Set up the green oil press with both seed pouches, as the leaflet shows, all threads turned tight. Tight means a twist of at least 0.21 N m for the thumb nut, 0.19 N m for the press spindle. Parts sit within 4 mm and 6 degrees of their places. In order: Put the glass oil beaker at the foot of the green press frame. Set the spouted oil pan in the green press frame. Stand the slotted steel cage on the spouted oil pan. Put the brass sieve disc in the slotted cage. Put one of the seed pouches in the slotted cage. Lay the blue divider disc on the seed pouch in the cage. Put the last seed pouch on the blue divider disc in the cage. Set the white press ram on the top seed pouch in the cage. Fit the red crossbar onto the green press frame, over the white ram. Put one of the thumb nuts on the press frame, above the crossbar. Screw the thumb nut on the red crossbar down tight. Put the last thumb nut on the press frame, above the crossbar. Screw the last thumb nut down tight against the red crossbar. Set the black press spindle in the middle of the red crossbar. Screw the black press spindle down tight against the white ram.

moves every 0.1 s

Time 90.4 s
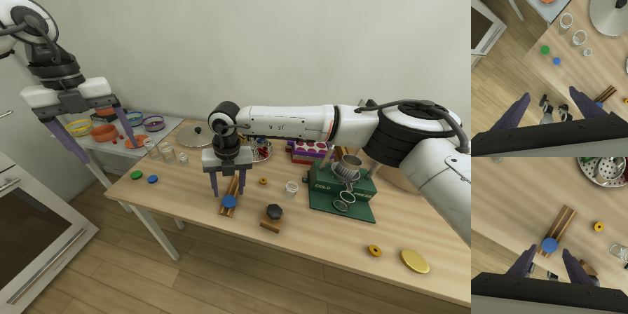C541 R494608327500600500599500512068e565534301 L417568330500600500581500559103e381514265 E500541

hold
hold
R500508500
R500516499
R500520499
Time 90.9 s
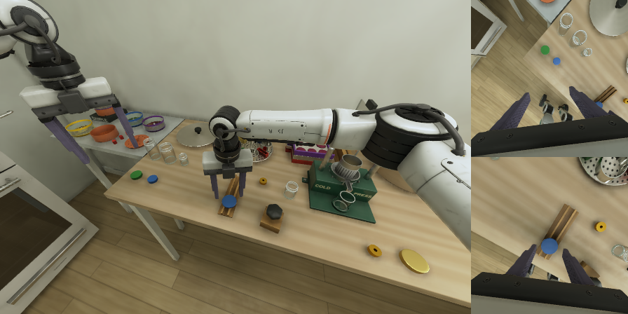C541 R494612327500600500599500512068e565535301 L417568330500600500581500559103e380514265 E500541

R501519500
R500515500
R500511500
R500508500
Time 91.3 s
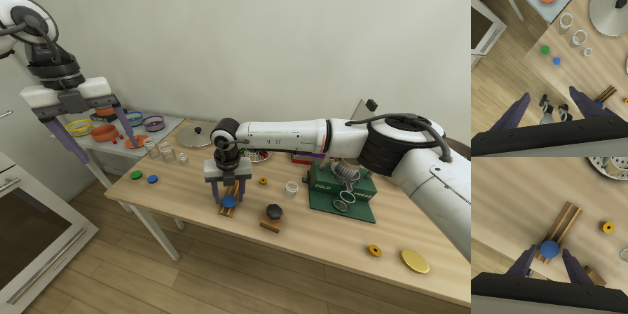C541 R494619326500600500599500512068e565539301 L417568330500600500581500559103e380514265 E500541

R500506501
R500503500
R500501500
hold
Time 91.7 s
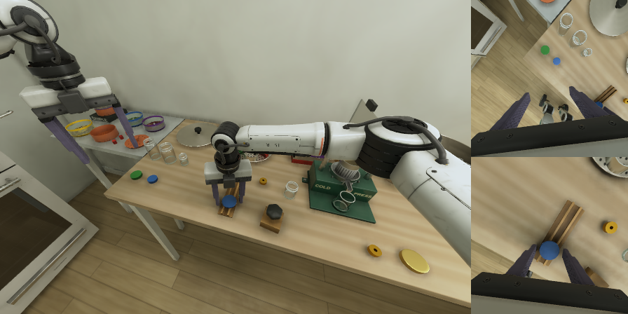C541 R494620327500600500599500512068e564540301 L417568330500600500581500559103e380514265 E500541

R500500500500500500479
R500500500
hold
hold
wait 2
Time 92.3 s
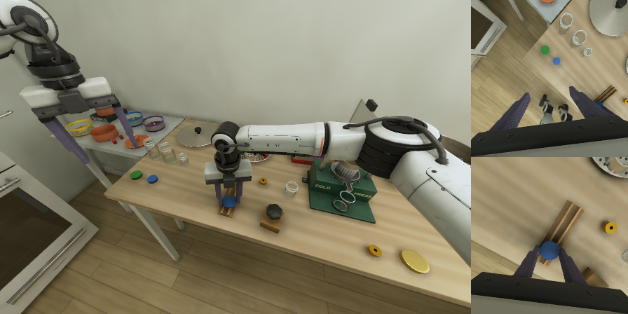C541 R494620327500600500599500512050e564540301 L417568330500600500581500559103e380514265 E500541

hold
R500500500500500500497
R500500500500500500497
R500500500500500500497
R500500500500500500497
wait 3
R500489500
R500476500
R502466500500501500500
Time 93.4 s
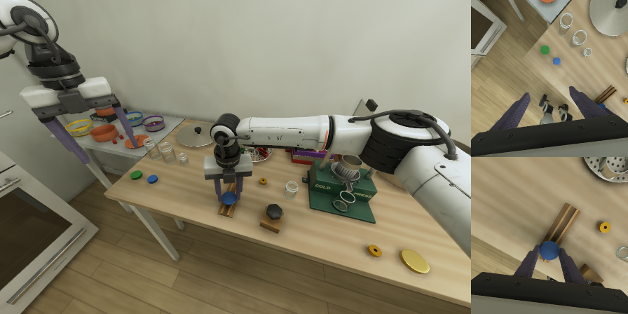C541 R494615327499600501599500512050e565537301 L417568330500600500581500559103e381514265 E500541

R506462501499502499500
R518462503499506499500
R529463505500510500500
R537466507500511500500
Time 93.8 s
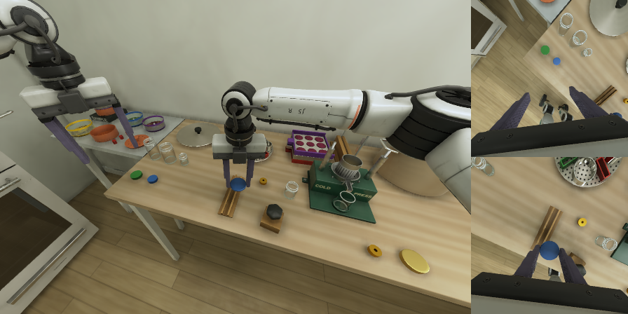C541 R502599328500600501600500503050e572529300 L417568330500600500581500559103e381514265 E500541

R541469508499511500500
R542471508499511500500
R542471507500512500500e529483488
R543472507500512499500
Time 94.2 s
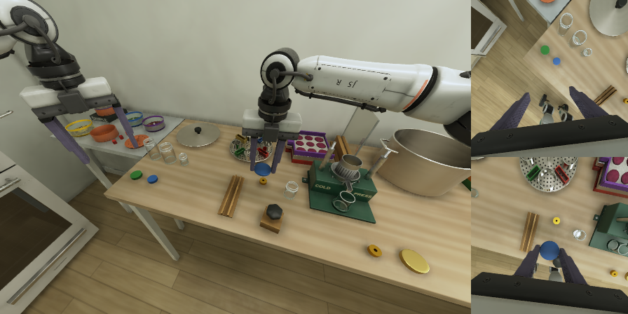C541 R523584332499600501599501483050e586522295 L417568330500600500581500559103e380514265 E500541

R543473508500511499500
R544475509500511499500
R546477509499511500500
R547480509500511500500
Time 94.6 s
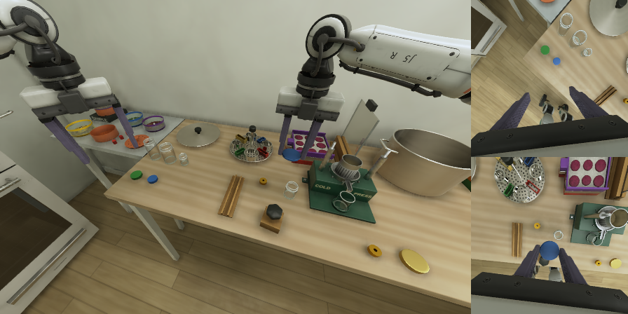C541 R543573336499600500594501467050e598518289 L417568330500600500581500559103e380514265 E500541

R548484509500512499500
R549487509500512499500
R550491509500511499500
R551494510500511500500
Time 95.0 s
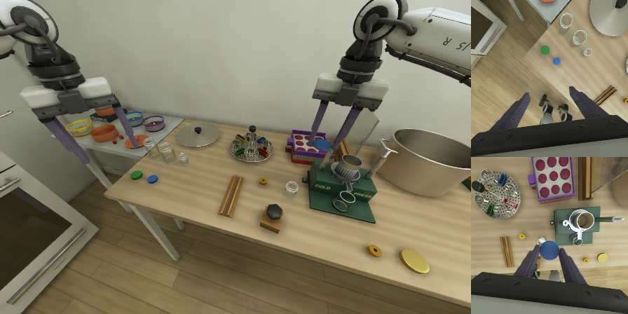C541 R564568340500600500587500451050e608518283 L417568330500600500581500559103e380514265 E500541

R551497510500511500500e515500487
R550502509500511499500e513500488
R548506509500511499500
R543511508500510499500
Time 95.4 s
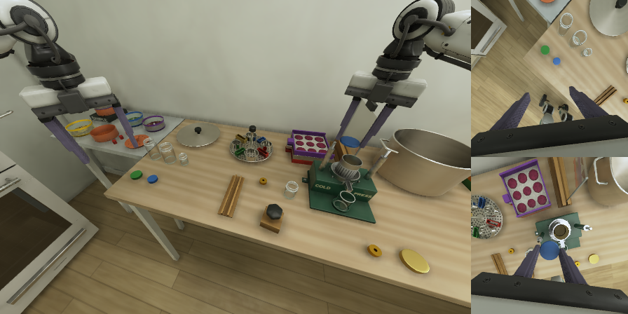C541 R586569345499600500577500437050e614519278 L417568330500600500581500559103e381514265 E500541

R537516507500509499500
R527519505501508499500
R517521503501506500500
R509519502
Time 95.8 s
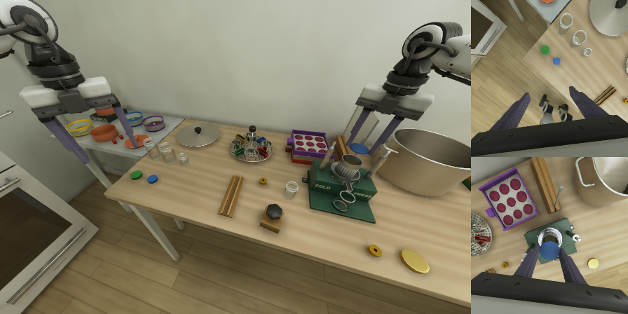C541 R597577347500600500570500429050e617523276 L417568330500600500581500559103e380514265 E500541

R504515501
R501509501
hold
hold
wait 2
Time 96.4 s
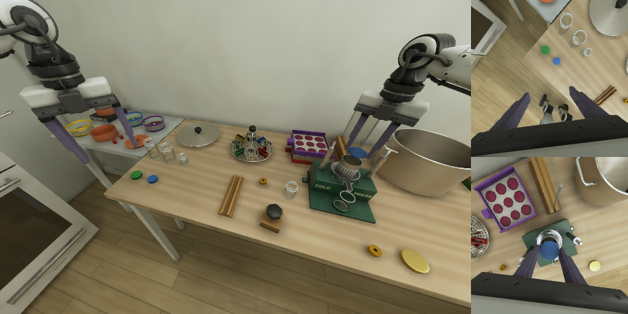C541 R597581347500600500570500429050e618525275 L417568330500600500581500559103e381514265 E500541

R499505500
R499511500
R500513500
R500512500
